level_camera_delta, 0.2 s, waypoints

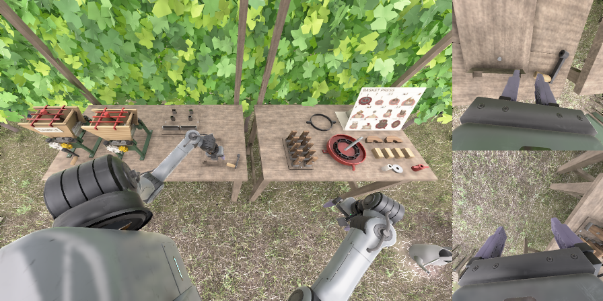R 464 681 76, 0 100 0, -54 0 84, 94. L -39 834 428, 25 96 12, 97 -24 -6, 33. Base. Head 57 60. Camera 905, 0 87 50, 100 0 0

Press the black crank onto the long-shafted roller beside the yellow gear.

R500500500500500500500 L550511503495512513499 E500500
